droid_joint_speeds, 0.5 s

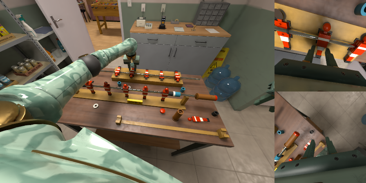R joints 108 60 -99 101 120 -103 89, 507 -345 212, 18 -5 -98, -28 -96 0, 35. L joints 78 26 -68 43 91 -94 60, 660 326 68, 18 6 -98, -31 95 0, 35. Torso joints 371. Base. Head 25 50. Camera 124 32 523, 58 27 -77, 43 -91 0

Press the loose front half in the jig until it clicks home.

[0.00, 0.00, 0.00, 0.00, 0.00, 0.00, 0.00, 0.68, 0.01, 0.00, 0.00, -0.01, 0.01, -0.01, 0.00, 0.87, 0.000, 0.000, 0.000, 0.000, 0.00, 0.00]
